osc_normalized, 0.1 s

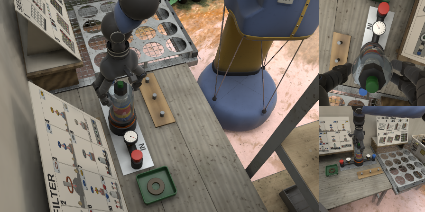R 665 -766 204, 0 0 -100, 44 -90 0, 75, tips 0 -50 177, 15 48 178, -15 47 178. Base. Camera 1249 -737 981, -56 9 -82, 7 100 7

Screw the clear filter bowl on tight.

[0.000, -0.002, -0.002, -0.001, 0.001, 0.017, 0.21, 0.000, -0.040, 0.007, 0.000, 0.030, 0.004, 0.000, 0.027, 0.004, 0.000, 0.000, 0.000]
